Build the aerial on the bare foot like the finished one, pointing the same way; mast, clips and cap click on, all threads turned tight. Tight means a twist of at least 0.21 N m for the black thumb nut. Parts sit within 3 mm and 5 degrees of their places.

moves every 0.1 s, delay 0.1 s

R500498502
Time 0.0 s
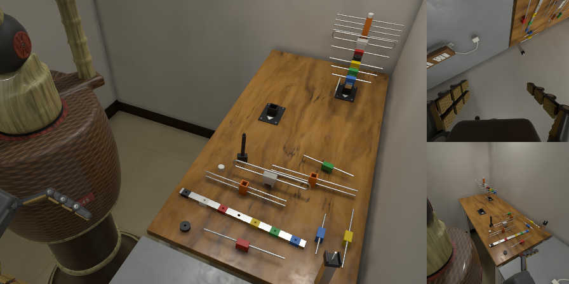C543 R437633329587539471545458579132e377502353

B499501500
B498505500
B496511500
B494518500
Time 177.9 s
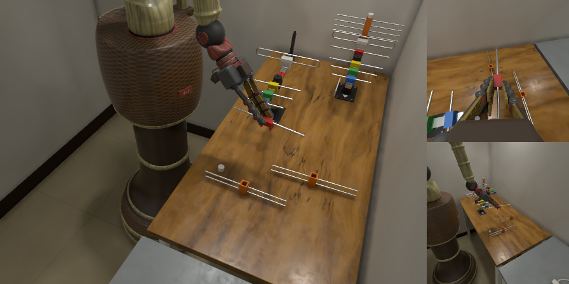C543 R537655452555573459442498418019e477505508

R520491569
R521492570501497500500
R521493570501496500500
R521495570501495499500
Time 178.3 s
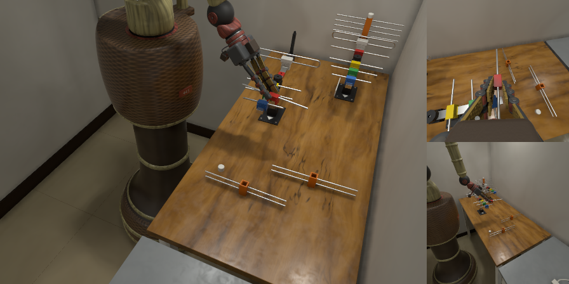C543 R545652484555573460442499418019e481501525

R521498570501494499500
R522501569500493499500
R522505569501492500500
R521509568501492500500
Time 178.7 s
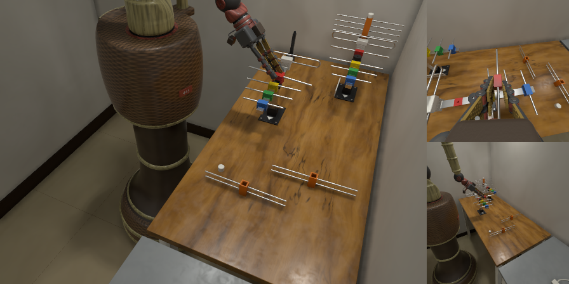C543 R553651512558573463447498415019e486500540

R518513560501493499500
R514516549501494499500
R509517531
R505514515501497500500
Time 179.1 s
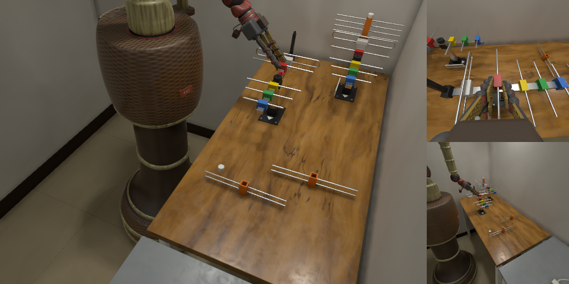C543 R560657536561573468455498411019e494505553

R501509504
hold
hold
hold
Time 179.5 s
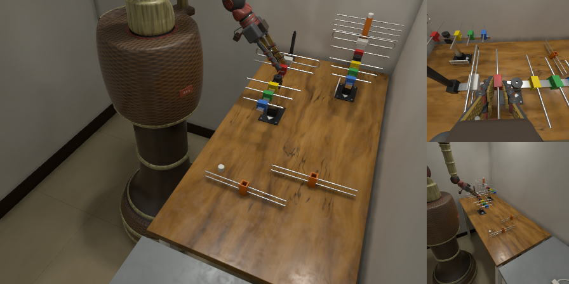C543 R562661540561573470457499410019e498509555

hold
hold
hold
R498499499
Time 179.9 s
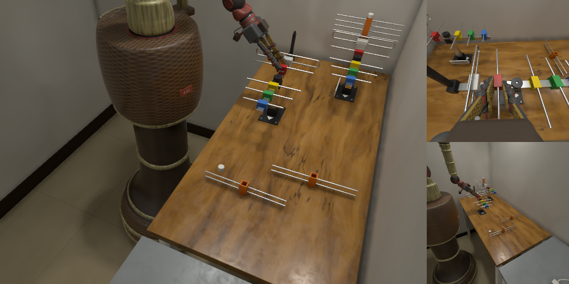C543 R562661540561573470457499410019e498509555

hold
R498498499
hold
hold
